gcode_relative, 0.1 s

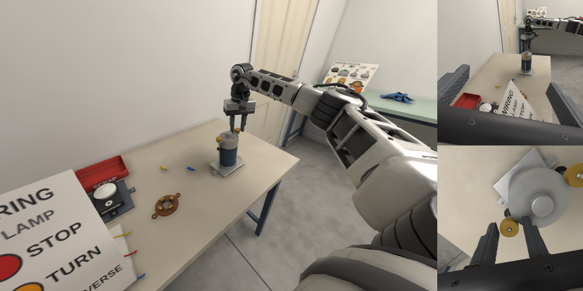R 543 -368 176, 0 0 -100, 28 96 0, 34. L 331 315 444, 45 -87 -18, -87 -40 -29, 110. Base. Head -29 36. Camera 117 -43 475, 71 -39 -59, -49 -87 0

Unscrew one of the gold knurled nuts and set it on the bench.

T1 G91 G1 X0.1 Y0.4 Z-0.4 A0.0 B0.0 C-12.9 S33.8
